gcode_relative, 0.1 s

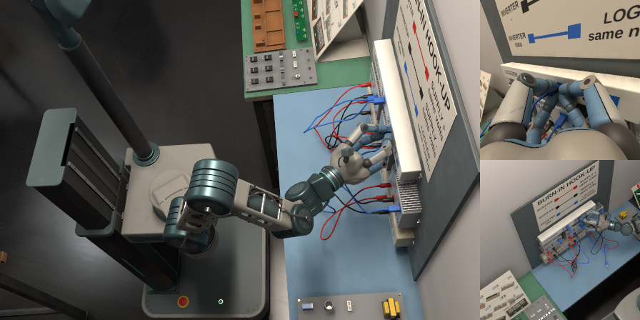R 644 46 317, 79 62 1, 41 -51 -76, 11, tips 0 -20 155, 10 0 151, 0 10 151, -16 0 154. Base. Camera 469 -579 1377, -15 48 -87, 99 3 -16

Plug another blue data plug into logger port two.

G91 G1 X-1.9 Y-0.6 Z-0.1 A-0.1 B0.2 C-2.4 S43.3
M100 (thumb) 0.0 -2.2 0.5
M100 (ring) -3.2 0.0 0.5
